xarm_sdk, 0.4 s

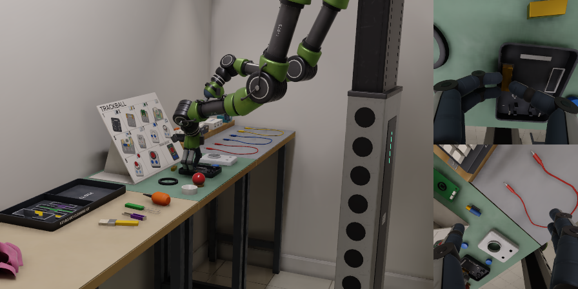R 624 -258 953, 5 1 -100, -57 -82 -4, 126, tips 0 -75 146, 12 74 147, -12 74 147. L 503 103 820, 0 0 -100, 12 -99 0, 9, tips 0 13 129, 12 -13 131, -12 -13 131. Base. Camera -529 1839 1379, 46 -86 -22, -88 -48 2
right.set_servo_cartesian([624.2, -258.1, 953.4, -177.7, -2.2, -35.0])
right.set_gripper_position(850)
right.move_thumb(0.0, -74.8, 145.6)
right.move_index(11.5, 73.6, 146.7)
right.move_middle(-11.5, 73.6, 146.7)
left.set_servo_cartesian([503.1, 103.1, 820.0, 179.8, -0.3, 6.9])
left.set_gripper_position(58)
left.move_thumb(0.0, 12.8, 128.9)
left.move_index(11.5, -13.2, 130.9)
left.move_middle(-11.5, -12.7, 130.9)
base.move(0.0, 0.0, 0.0)

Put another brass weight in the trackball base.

right.set_servo_cartesian([624.2, -258.0, 953.5, -177.7, -2.3, -35.0])
left.set_servo_cartesian([502.8, 103.3, 844.7, 179.8, -0.2, 6.9])
left.set_gripper_position(67)
left.move_thumb(0.0, 13.8, 128.9)
left.move_index(11.5, -13.0, 131.1)
left.move_middle(-11.5, -13.1, 131.0)
base.move(-0.2, 0.2, 0.0)
